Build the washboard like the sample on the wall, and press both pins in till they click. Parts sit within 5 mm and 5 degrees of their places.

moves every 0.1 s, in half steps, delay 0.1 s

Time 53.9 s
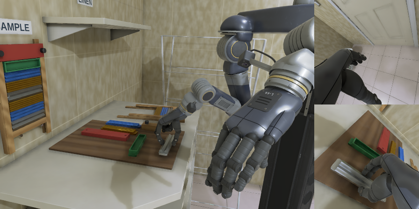C516 R512594453500600500403500523027t515525624i523567625m506567626r490540561l479539555e595580487 L535551332500600500585500552096t515512623i521394624m504394625r487393622l472396602e619545327

R472442564r500501497l500500498
R465460581500498500500
R463476592500498500500
R461486594500498500500r500501498l500501499
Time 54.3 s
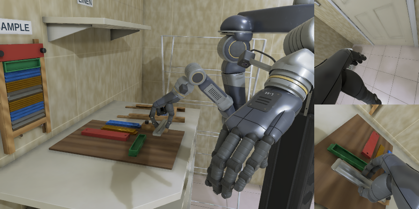C516 R506583468500600500402500522027t515525624i523567625m506567626r490541558l479539553e586582484 L535551332500600500585500552096t515512623i521394624m504394625r487393622l472396602e619545327

R459492594500496502500
R457498595
R459500594500498500500r500501499l500501499
R460498596500498500500
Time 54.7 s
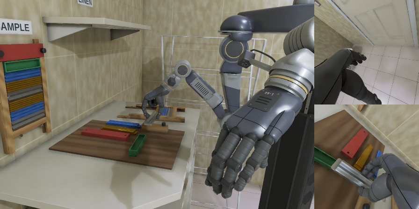C516 R496582488500600500402500520027t515525624i523567625m506567626r490542557l479540552e579583481 L535551333500600500585500552096t515512623i521394624m504394625r487393622l472396602e619545327

R460498596500498502500
R459498594500498502500
R461498594502498500500
R461498594502496500500e444488540
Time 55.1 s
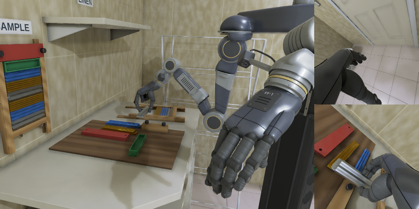C516 R486581510500600499402500518027t515525624i523567625m506567626r490542556l478541551e565583485 L535551333500600500585500552096t515512623i521394624m504394625r487393622l472396602e619545327

R459498592
R459498594500498502500
R461498592
R461498592500498502500
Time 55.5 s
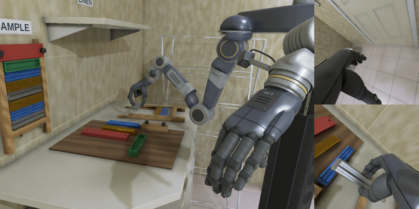C516 R477582531500600500401500516027t515525624i523567625m506567626r490543556l478541551e552579494 L535551333500600500585500552096t515512623i521394624m504394625r487393622l472396602e619545327

R461500594
R461504592502498500500
R462510588502498500500
R463516583500498502500
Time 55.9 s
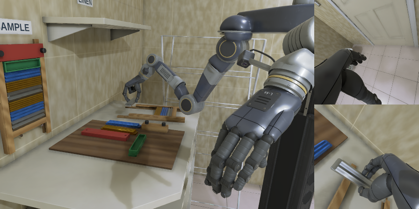C516 R468583551501600500401501514027t515525624i523567625m506567626r490543556l478541551e541572505 L535551333500600500585500552096t515512623i521394624m504394625r487393622l472396602e619545327

R470532574500498502500
R477546557
R487546531
R497538509502500502500t500517495m500490496l500501500
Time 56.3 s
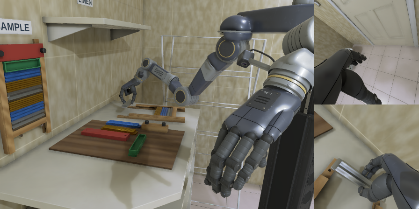C516 R461591566500600499401501512027t515525624i523567625m506567626r490543556l478541551e536565513 L535551333500600500585500552096t515512623i521394624m504394625r487393622l472396602e619545327

R502522500
hold
hold
hold
hold
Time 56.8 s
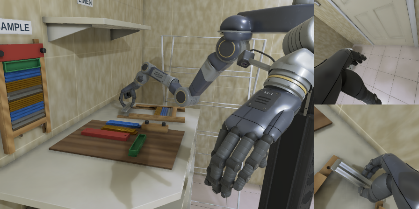C516 R461595567500600500401500512027t515525624i523567625m506567626r490543556l478542551e537566513 L535551333500600500585500552096t515512623i521394624m504394625r487393622l472396602e619545327

hold
R504498497
R505496495
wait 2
R502498500
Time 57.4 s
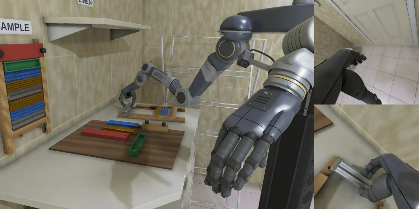C516 R461595566500600500401500512027t515525624i523567625m506567626r490543556l478542551e537566513 L535551333500600500585500552096t515512623i521394624m504394625r487393622l472396602e619545327

hold
R504502501502498500500
R508514501504496499500
R508520501504498497500
R506518499
R506512499
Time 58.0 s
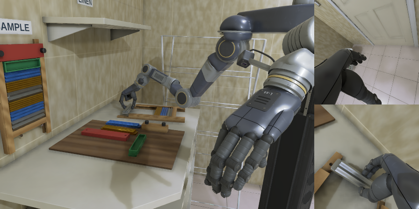C516 R462598567501600502401501511027t515525624i523567625m506567626r490543556l478542551e538567512 L535551333500600500585500552096t515512623i521394624m504394625r487393622l472396602e619545327

R508508499
R510502498
R516500497
R526498498
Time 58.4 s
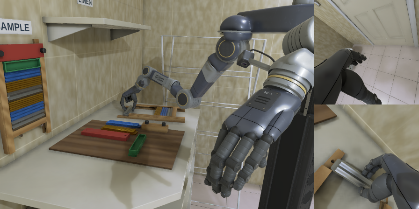C516 R463600566501600502401501511027t515525624i523567625m506567625r490543556l478542551e539568511 L535551333500600500585500552096t515512623i521394624m504394625r487393622l472396602e619545327

R536498496
R548498494
R559498492
R565498491
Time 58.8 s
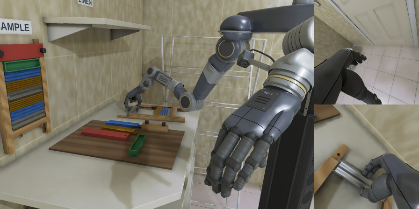C516 R470600566501600502401501511027t515525624i523567625m506567625r490543556l478542551e543571509 L535551333500600500585500552096t515512623i521394624m504394625r487393622l472396602e619545327

R568498493
R560498494
R546498494
R530498495
